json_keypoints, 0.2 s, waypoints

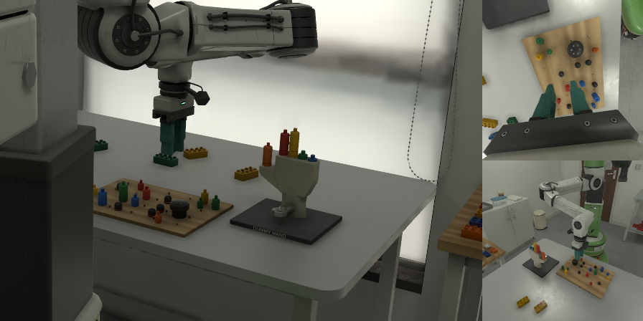R 806 9 149, 0 -1 -100, -92 38 0, 30. Base. Camera -857 -365 651, 95 12 -29, 15 -99 6
{"arm": {"points": [806.8, 10.5, 269.1, 829.7, -0.2, 149.1, 783.1, 19.1, 149.1]}, "base": [0.0, 0.0, 0.000]}

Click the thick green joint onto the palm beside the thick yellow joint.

{"arm": {"points": [801.8, 56.0, 240.1, 825.4, 46.7, 120.1, 778.4, 65.1, 120.0]}, "base": [0.0, 0.1, 0.000]}
